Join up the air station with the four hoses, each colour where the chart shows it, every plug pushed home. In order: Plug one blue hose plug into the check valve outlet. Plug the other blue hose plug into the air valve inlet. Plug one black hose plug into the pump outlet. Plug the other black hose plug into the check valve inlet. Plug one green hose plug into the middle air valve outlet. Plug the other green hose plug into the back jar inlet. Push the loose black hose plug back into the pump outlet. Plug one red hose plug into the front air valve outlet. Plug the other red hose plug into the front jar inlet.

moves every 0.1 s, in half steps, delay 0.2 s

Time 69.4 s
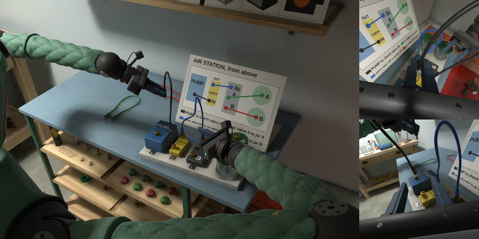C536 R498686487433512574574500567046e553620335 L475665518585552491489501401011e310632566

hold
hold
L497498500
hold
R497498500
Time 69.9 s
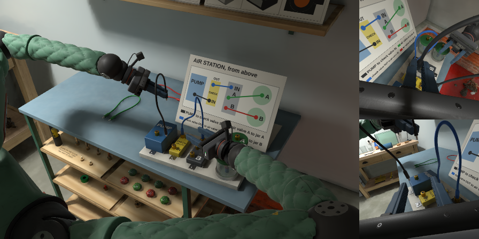C536 R498686487433512574574500567046e553620335 L476665516586550489487500401011e311633567

L496498499
R497496500
hold
hold
hold
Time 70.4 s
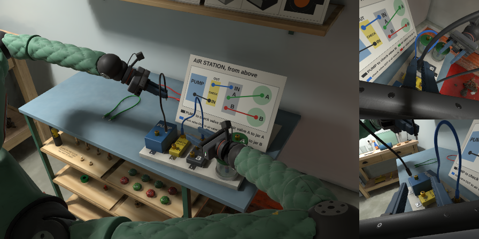C536 R498686487433512574574500567046e553620336 L476665516586550489487500401011e310633567

hold
hold
hold
hold
hold
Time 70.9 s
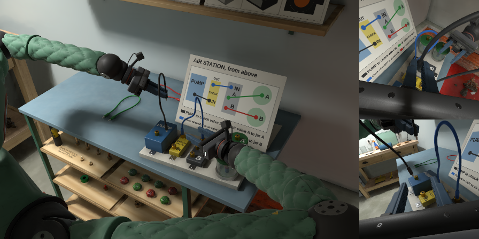C536 R498686487433512574574500567046e553620336 L476665516586550489487500401011e310633567

hold
hold
R482498506495500496500
R465498513489500491500
R455496518487500487500
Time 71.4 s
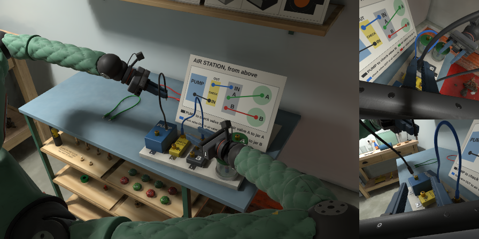C536 R497686487433513573574500567046e552619337 L476665516586550489487500401011e310633567

R451498520485500486497
R448498521485500486500e484442566
R451498520487500487500
R458496518489500489500
R469496511491500493500
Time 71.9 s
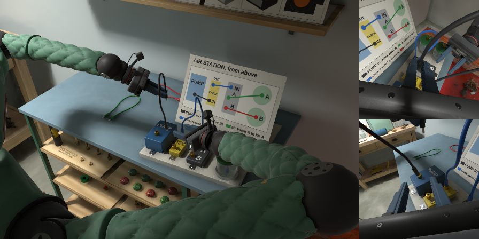C536 R486686492436529571574500567043e550608346 L476665516586550489487500401011e310633567

R483496505495500496500
hold
hold
hold
R498498499
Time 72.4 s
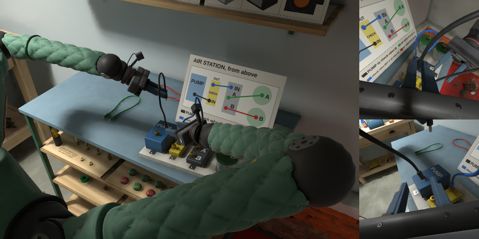C536 R480686495437536569574500567043e547600353 L476665516586550489487500401011e311633567

hold
R493500505500500500497
R486504515
R480508522502500501500
R476510527
R477510526502500501500 L498498499
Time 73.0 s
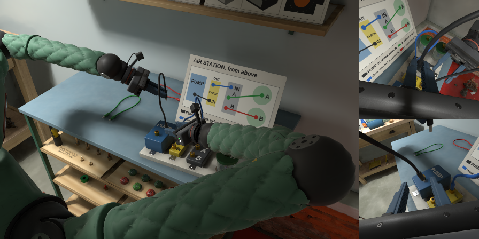C536 R479687497437536569574500567043e548603357 L476665516586550489487500401011e310633567

R478508521
R483504515502500501500
hold
hold
hold
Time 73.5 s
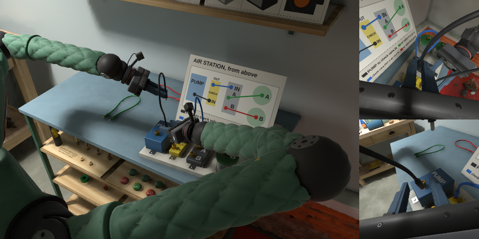C536 R474690503436534569574500568040e550609363 L476665517586550489487500401011e310633567

R497498498500500500460
hold
R498498499
hold
hold
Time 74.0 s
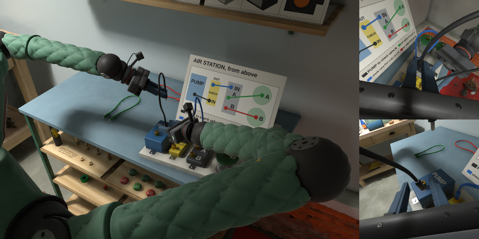C536 R474690503436534569574500567027e550609363 L476665517586550489487500401011e310633567

hold
hold
hold
hold
hold
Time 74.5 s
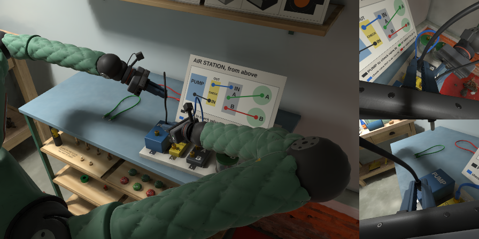C536 R474690503436534569574500568010e550609363 L476665517586550489487500401011e310633567

R500498497
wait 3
R504504501498506496500 L491514498
R512510501493510492500 L481532498
R516516502489514491500 L474548497
R519518505486516489500 L467558497e482534501
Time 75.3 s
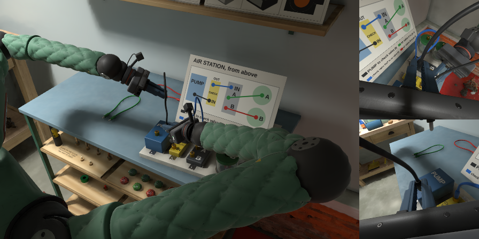C536 R475691503439536571576500565010e550608363 L474668517586550489487500401011e309635567

R519520505486514489500 L467562497
R516522505487514490500 L467562497
R512528504492510494500 L474556497500500503500
R507534501495506496500 L481548498e494526501
R505534497 L490542497e502522501
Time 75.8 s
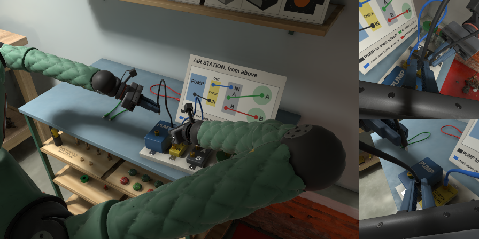C536 R479696505451549573583500556010e548603365 L467682516586550489487500401011e302644567

R501530496 L494536495e506524502
R500516497 L497532495e508520503
L497526498
L498514499
hold
